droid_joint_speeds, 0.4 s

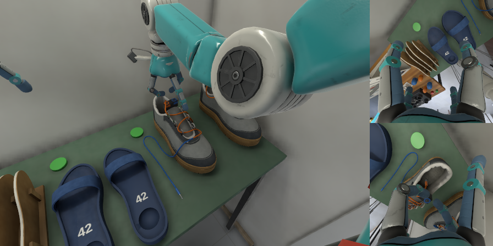R joints 40 -7 25 64 -17 -97 83, 530 -264 153, 1 0 -100, -2 -100 0, 14, tips 0 -14 111, 90 0 114, 0 14 111, -96 0 109. L joints 74 30 -69 84 -101 89 -23, 480 88 312, 0 0 -100, 0 -100 0, 126, tips 0 73 123, 73 0 123, 0 -73 123, -73 0 123. Torso joints 665. Base. Head -36 44. Camera 142 -48 462, 58 -42 -70, -59 -81 0

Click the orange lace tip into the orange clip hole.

[-0.04, -0.03, -0.01, 0.07, -0.01, -0.03, -0.01, 0.89, 0.000, 0.000, 0.000, 0.000, 0.000, 0.000, 0.000, 0.000, 0.000, 0.000, 0.000, 0.000, 0.00, 0.00, 0.00, 0.00, 0.00, 0.00, 0.00, 0.00, 0.000, 0.000, 0.000, 0.000, 0.000, 0.000, 0.000, 0.000, 0.000, 0.000, 0.000, 0.000, 0.000, 0.000, 0.000, 0.000, 0.00, 0.00]
